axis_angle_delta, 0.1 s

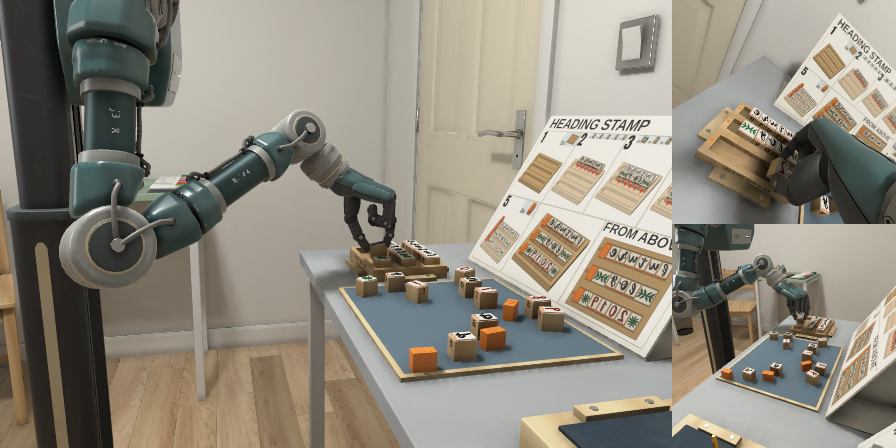R 428 -100 56, 16 3 -99, 99 -1 16, 11, tips 15 28 124, 15 64 125, 7 45 63, -10 43 56, -22 42 51. Base. Camera 196 -936 263, 19 96 -20, 98 -19 0

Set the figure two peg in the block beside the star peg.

position: 0.0 0.0 -0.6; rotation: 0.27 -0.96 -0.04 0.1; gripper: 0.0; thumb: 0.2 2.1 -0.7; index: 0.3 -2.0 -0.7; middle: 0.0 0.0 0.0; ring: 0.0 -0.1 0.0; little: 0.1 -0.1 0.1
base: 0.0 0.0 0.0
